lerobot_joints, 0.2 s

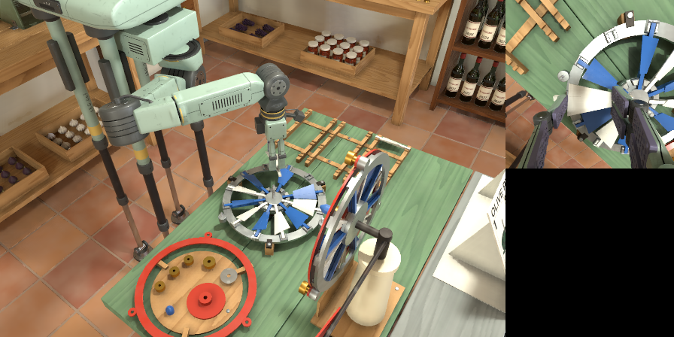R joints 74 105 -75 130 -69 91 12, 571 -34 111, 0 1 -100, 72 -69 0, 61. Torso joints 617. Base. Camera 1052 -776 907, -44 58 -69, 82 56 -5
{"j1.pos": 74.4, "j2.pos": 105.0, "j3.pos": -75.4, "j4.pos": 130.3, "j5.pos": -69.2, "j6.pos": 90.7, "j7.pos": 11.7, "grip.pos": 51, "t1.pos": 617.3, "forward.pos": 0.0, "left.pos": 0.0, "turn_left.pos": 0.0}

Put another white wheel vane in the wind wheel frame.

{"j1.pos": 77.7, "j2.pos": 103.9, "j3.pos": -77.8, "j4.pos": 132.0, "j5.pos": -71.5, "j6.pos": 89.8, "j7.pos": 12.8, "grip.pos": 45, "t1.pos": 617.4, "forward.pos": 0.0, "left.pos": 0.0, "turn_left.pos": 0.0}
